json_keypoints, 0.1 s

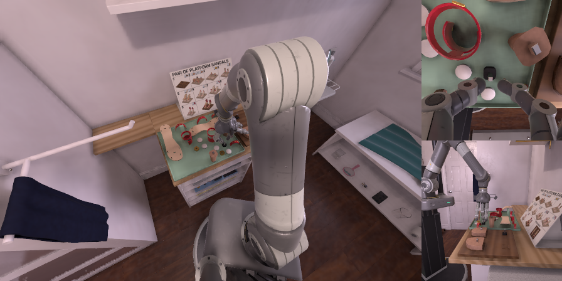R 507 161 70, 4 -6 -100, 59 -81 7, 18, tips 0 -22 176, 30 125 157, 0 19 178, -30 125 157. Camera 11 168 757, 56 9 -82, 15 -99 0
{"arm": {"points": [502.5, 168.0, 189.5, 496.5, 176.4, 68.5, 518.5, 146.1, 71.1], "thumb": [0.0, -21.7, 176.1], "index": [30.3, 124.6, 157.1], "middle": [0.0, 19.2, 177.9], "ring": [-30.3, 125.0, 156.6]}}

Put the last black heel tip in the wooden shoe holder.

{"arm": {"points": [501.5, 167.5, 174.4, 495.4, 176.1, 53.4, 517.2, 145.2, 56.1], "thumb": [0.0, -21.9, 176.3], "index": [30.3, 125.1, 157.1], "middle": [0.0, 19.2, 178.0], "ring": [-30.3, 125.7, 156.6]}}
